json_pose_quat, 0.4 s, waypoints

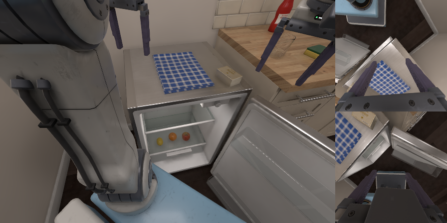R 636 -24 1060, 10 3 -99, -8 -100 -4, 80. L 533 352 1072, 1 3 -100, -15 99 3, 80. Camera 227 42 1261, 57 36 -74, 53 -85 0
{"right": {"position": [0.636, -0.024, 1.060], "rotation": [0.018, -0.998, 0.040, -0.051], "gripper": 0.080}, "left": {"position": [0.533, 0.352, 1.072], "rotation": [0.007, -0.076, 0.997, 0.015], "gripper": 0.080}}

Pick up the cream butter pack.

{"right": {"position": [0.628, 0.027, 0.895], "rotation": [0.088, -0.980, 0.113, -0.135]}, "left": {"position": [0.672, 0.258, 1.038], "rotation": [0.040, -0.237, 0.970, 0.041]}}
